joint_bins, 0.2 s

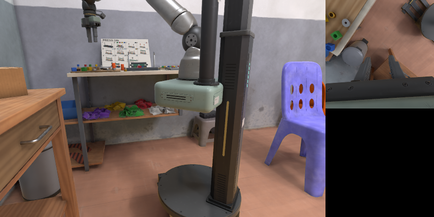R joints -3 39 0 57 0 83 -88, 671 38 994, 0 0 -100, -100 -2 0, 38. Torso joints 402. Base. Camera -282 771 876, 52 -81 -26, -84 -54 -1

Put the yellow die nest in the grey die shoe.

128 128 128 128 128 128 128 89 128 154 102 128
